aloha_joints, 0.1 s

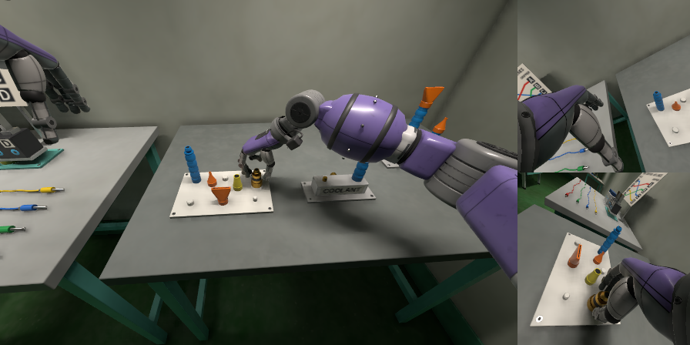R joints 104 47 -67 92 85 -63 -12, 591 -147 48, 0 0 -100, 61 79 0, 35, tips 15 22 124, 24 72 125, 7 72 125, -10 40 66. L joints 124 43 -56 100 66 -101 47, 577 184 262, 0 0 -100, -100 0 0, 96, tips 15 12 123, 21 -106 124, 4 -106 125, -13 -107 122. Torso joints 328. Camera 194 -26 398, 73 -23 -64, -30 -95 0
[2.167, 0.751, -0.979, 1.743, 1.149, -1.764, 0.815, 1.00, 0.015, 0.012, 0.123, 0.021, -0.106, 0.124, 0.004, -0.106, 0.125, -0.013, -0.107, 0.122, 1.809, 0.827, -1.169, 1.607, 1.475, -1.092, -0.215, 0.36, 0.015, 0.022, 0.124, 0.024, 0.072, 0.125, 0.007, 0.072, 0.125, -0.010, 0.040, 0.066, 0.328]

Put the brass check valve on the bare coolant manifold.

[2.167, 0.752, -0.979, 1.743, 1.149, -1.764, 0.815, 1.00, 0.015, 0.012, 0.123, 0.021, -0.106, 0.124, 0.004, -0.106, 0.125, -0.013, -0.107, 0.122, 1.809, 0.827, -1.168, 1.608, 1.475, -1.092, -0.215, 0.27, 0.015, 0.027, 0.124, 0.024, 0.068, 0.125, 0.007, 0.067, 0.125, -0.010, 0.040, 0.066, 0.328]
